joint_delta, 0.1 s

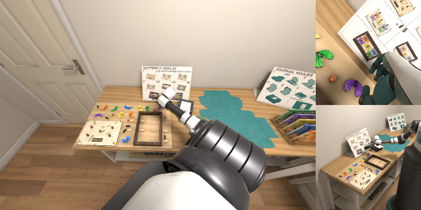R joints 4 37 84 17 -56 34, 452 -523 64, 1 0 -100, 85 -52 1, 17, tips 17 24 106, 17 70 107, 6 43 74, -10 40 66, -21 39 60. Torso joints 439. Base. Head -46 49. Camera 46 -62 739, 46 -47 -75, -72 -70 0

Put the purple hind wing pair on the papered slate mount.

R498503501506497499499t500500500i500500500m500500500r500500500l501500500 B500500500
